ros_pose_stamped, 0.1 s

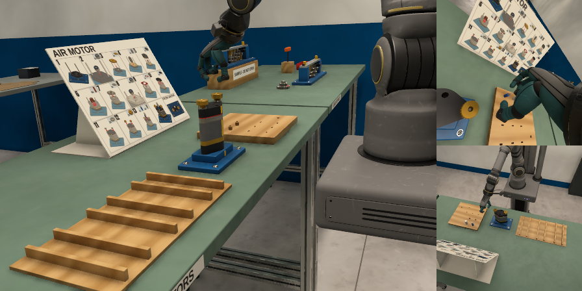R 486 -120 160, -1 1 -100, 91 -42 -1, 21, tips 13 16 91, 14 63 91, 6 37 62. Base. Camera 50 783 306, 41 -86 -29, -91 -42 -5
pose: {position: {x: 0.4858, y: -0.1198, z: 0.1601}, orientation: {x: -0.841, y: -0.541, z: 0.002, w: 0.004}}
gripper: {position: 0.0211}
thumb: {thumb_x: 0.0130, thumb_y: 0.0158, thumb_z: 0.0908}
index: {index_x: 0.0138, index_y: 0.0625, index_z: 0.0914}
middle: {middle_x: 0.0056, middle_y: 0.0366, middle_z: 0.0617}
base: {forward: 0.0000, left: 0.0000, turn_left: 0.000}

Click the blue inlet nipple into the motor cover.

pose: {position: {x: 0.5204, y: -0.1823, z: 0.1290}, orientation: {x: -0.766, y: -0.643, z: -0.001, w: 0.001}}
gripper: {position: 0.0212}
thumb: {thumb_x: 0.0133, thumb_y: 0.0154, thumb_z: 0.0909}
index: {index_x: 0.0137, index_y: 0.0624, index_z: 0.0914}
middle: {middle_x: 0.0056, middle_y: 0.0366, middle_z: 0.0619}
